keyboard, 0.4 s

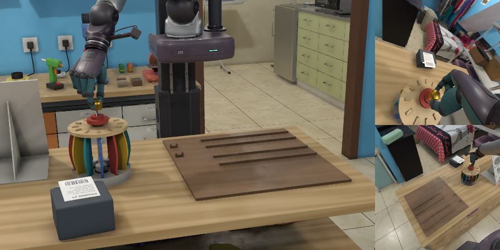R -247 355 1323, 0 100 0, -29 0 -96, 13, tips 16 26 124, 15 63 125, 7 45 63, -10 42 56, -22 41 51. Base. Camera 561, -1 30 95, 100 3 0

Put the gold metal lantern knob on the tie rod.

> f8 x13 thumb -1 0 -1 ring 0 1 -1
